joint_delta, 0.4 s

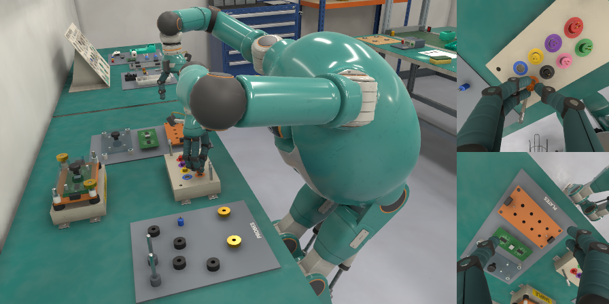R joints 105 99 -58 128 110 -95 -78, 389 -293 940, 0 0 -100, -71 71 0, 110, tips 0 -64 146, 12 63 147, -12 63 147. L joints 125 50 -82 122 -82 85 -31, 390 41 865, 4 5 -100, -64 -77 -6, 4, tips 0 10 145, 12 -10 146, -12 -10 146. Torso joints 364. Base. Camera 520 891 1347, -21 -86 -46, -96 26 -5

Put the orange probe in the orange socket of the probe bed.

R500500500500500500500501t500500500i500500500m500500500 L493498496505490495505496t500495498i500502499m500505498
